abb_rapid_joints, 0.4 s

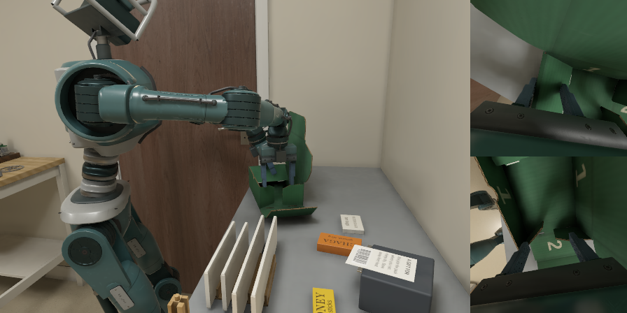R joints 85 16 -99 76 87 -79 -26, 513 -52 87, 0 -1 -100, 100 -7 0, 79. L joints 64 34 -76 94 50 -77 56, 547 135 71, 38 -3 -93, -7 -100 0, 47. Torso joints 448. Base. Camera 219 -963 434, 16 95 -26, 98 -18 -4
T_ROB_R: MoveAbsJ [84.8,16.1,-98.8,76.0,87.3,-79.3,-25.6], vmax, fine, tool0;
T_ROB_R: g_MoveTo 78.7;
T_ROB_L: MoveAbsJ [64.0,33.5,-76.5,93.6,50.4,-76.9,55.9], vmax, fine, tool0;
T_ROB_L: g_MoveTo 46.8;
Set_torso [448.2];
Set_base [0.0,0.0,0.0];

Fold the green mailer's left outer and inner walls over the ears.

T_ROB_R: MoveAbsJ [83.8,15.9,-99.3,75.5,86.7,-78.2,-25.6], vmax, fine, tool0;
T_ROB_R: g_MoveTo 79.1;
T_ROB_L: MoveAbsJ [60.7,35.2,-77.3,91.6,47.9,-71.7,54.5], vmax, fine, tool0;
T_ROB_L: g_MoveTo 46.2;
Set_torso [447.3];
